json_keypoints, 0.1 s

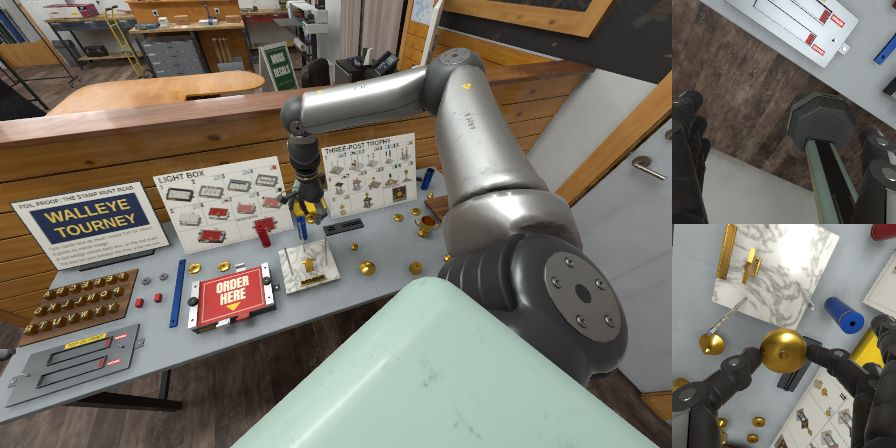R 538 -298 222, -1 0 -100, 100 9 -1, 36, tips 0 -28 145, 23 78 145, 0 26 146, -23 78 145. L 543 421 291, 0 0 -100, 11 -99 0, 126, tips 0 76 145, 23 -74 147, 0 -74 147, -23 -74 147. Base. Camera 116 -49 733, 51 -42 -75, -63 -77 0
{"right": {"points": [539.3, -298.3, 341.5, 510.6, -300.7, 221.7, 566.3, -295.4, 221.4], "thumb": [0.0, -27.9, 144.6], "index": [23.0, 77.8, 145.0], "middle": [0.0, 25.8, 145.9], "ring": [-23.0, 77.5, 145.0]}, "left": {"points": [542.7, 420.9, 410.7, 550.8, 348.1, 290.8, 534.6, 493.3, 290.6], "thumb": [0.0, 75.7, 144.9], "index": [23.0, -74.0, 146.6], "middle": [0.0, -74.0, 146.6], "ring": [-23.0, -74.0, 146.6]}, "base": [0.0, 0.0, 0.000]}

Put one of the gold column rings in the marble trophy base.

{"right": {"points": [564.9, -283.4, 346.6, 544.2, -284.7, 226.6, 585.1, -280.7, 226.6], "thumb": [0.0, -17.0, 141.6], "index": [23.0, 77.4, 145.1], "middle": [0.0, 10.3, 141.6], "ring": [-23.0, 77.6, 145.0]}, "left": {"points": [542.9, 420.7, 411.1, 551.0, 348.0, 291.2, 534.8, 493.2, 291.0]}}
